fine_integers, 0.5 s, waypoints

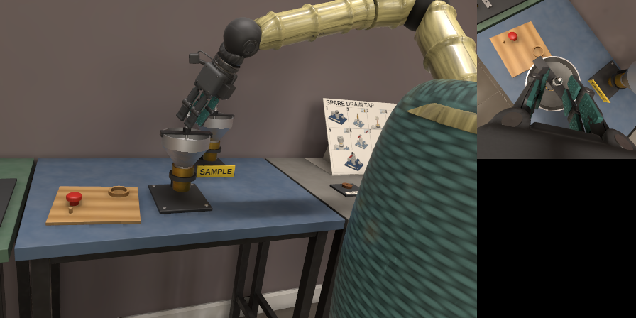R 700 7 1020, 46 17 -87, 34 -94 0, 36. Camera -60 537 1215, 70 -65 -30, -64 -75 13
69969,677,102022,-29052,-5144,-7660,3618

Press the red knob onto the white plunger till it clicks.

70349,1727,108229,-29051,-5156,-7657,3619
